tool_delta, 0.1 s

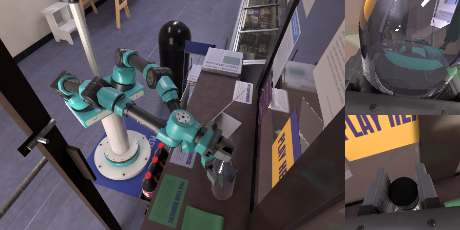R 191 597 375, 86 20 -46, -47 -1 -88, 34. L 201 741 361, 35 -9 -93, -93 7 -35, 79. Camera 1801, 1 74 67, 100 -1 0

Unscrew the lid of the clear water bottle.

R499499501523500493466 L500499500500501499491
